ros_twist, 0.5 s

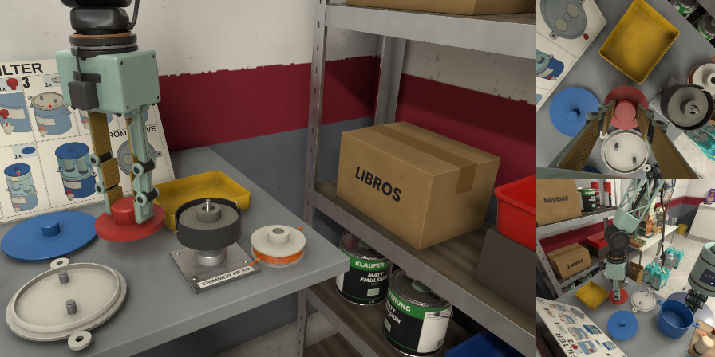R 700 -402 85, -2 -1 -100, -84 -54 2, 51. Camera 46 -275 423, 78 -47 -42, -51 -86 1

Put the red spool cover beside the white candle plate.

twist: {linear: {x: -0.001, y: 0.000, z: -0.077}, angular: {x: 0.00, y: -0.01, z: 0.01}}
gripper: {position: 0.039}
